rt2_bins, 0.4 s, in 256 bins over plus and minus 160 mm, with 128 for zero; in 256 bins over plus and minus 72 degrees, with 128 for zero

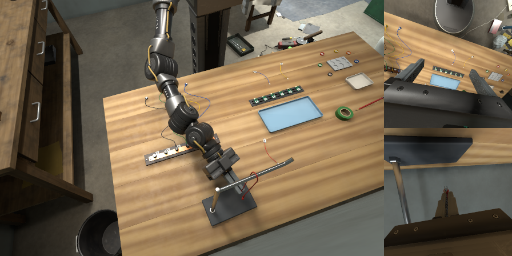R 845 -340 109, 90 25 -35, -29 95 -7, 3. L 317 -4 322, 0 0 -100, 0 100 0, 110. Base. Camera 946 -508 771, -48 15 -87, 38 93 -5

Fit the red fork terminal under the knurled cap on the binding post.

0 105 130 149 114 122 142 255 128 128 128 128 128 128 0 128 128 128
